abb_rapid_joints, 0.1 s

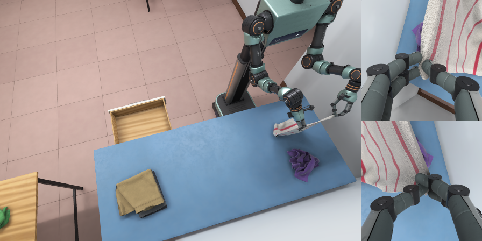R joints 28 -7 102 13 -98 19, 626 -126 1211, 49 34 -80, 87 -28 42, 0, tips 0 0 143, 12 -1 146, -12 16 145. L joints 28 -9 102 11 -98 13, 625 114 1211, 49 -34 -80, -87 -19 -45, 0, tips 0 8 145, 12 -7 147, -12 -8 148. Torso joints 939. Base. Camera 836 -882 2301, -39 10 -91, 31 95 -4
T_ROB_R: MoveAbsJ [28.0,-6.6,102.2,13.3,-98.3,18.6], vmax, fine, tool0;
T_ROB_R: g_MoveTo 0.0;
T_ROB_R: Set_thumb [0.0,0.4,143.2];
T_ROB_R: Set_index [11.5,-0.9,146.1];
T_ROB_R: Set_middle [-11.5,15.7,145.2];
T_ROB_L: MoveAbsJ [27.9,-8.8,102.0,11.5,-98.3,13.0], vmax, fine, tool0;
T_ROB_L: g_MoveTo 0.0;
T_ROB_L: Set_thumb [0.0,8.5,145.4];
T_ROB_L: Set_index [11.5,-7.4,147.5];
T_ROB_L: Set_middle [-11.5,-7.8,147.7];
Set_torso [938.5];
Set_base [0.0,0.0,0.0];

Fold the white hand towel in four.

T_ROB_R: MoveAbsJ [27.6,-6.7,105.4,13.7,-97.1,20.1], vmax, fine, tool0;
T_ROB_R: Set_thumb [0.0,8.9,138.1];
T_ROB_R: Set_index [11.5,-10.3,141.2];
T_ROB_R: Set_middle [-11.5,10.6,143.0];
T_ROB_L: MoveAbsJ [27.6,-9.2,105.2,11.2,-97.5,14.1], vmax, fine, tool0;
T_ROB_L: g_MoveTo 0.4;
T_ROB_L: Set_thumb [0.0,-5.1,138.5];
T_ROB_L: Set_index [11.5,4.4,141.2];
T_ROB_L: Set_middle [-11.5,5.6,141.5];
Set_base [-0.1,0.0,0.0];
